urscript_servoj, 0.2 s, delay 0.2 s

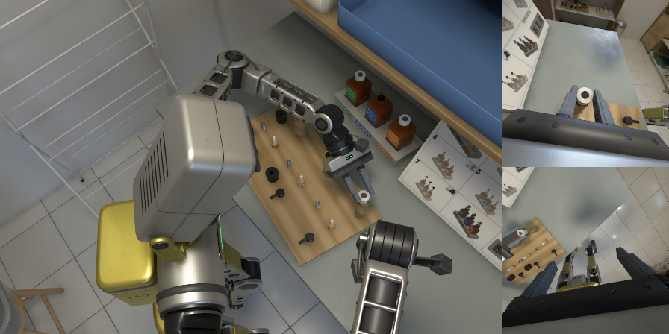R joints 128 38 -99 104 -58 97 -114, 379 -138 1209, 0 0 -100, 0 -100 0, 110. L joints 47 62 -61 113 96 -42 -35, 443 131 981, 29 -73 -62, -93 -37 0, 28. Torso joints 470. Base. Camera 242 -325 2049, -6 48 -88, 98 -12 -13
servoj([2.2332, 0.6659, -1.7358, 1.8201, -1.0088, 1.6882, -1.9964]) # right
rq_move(0) # right
servoj([0.8208, 1.0838, -1.0571, 1.9700, 1.6695, -0.7346, -0.6069]) # left
rq_move(189) # left
set_torso([0.470])
set_base([0.000, 0.000, 0.0000])

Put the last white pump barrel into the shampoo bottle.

servoj([0.9306, 1.1103, -0.9888, 2.0318, 1.7109, -0.8525, -0.4951]) # left
rq_move(224) # left
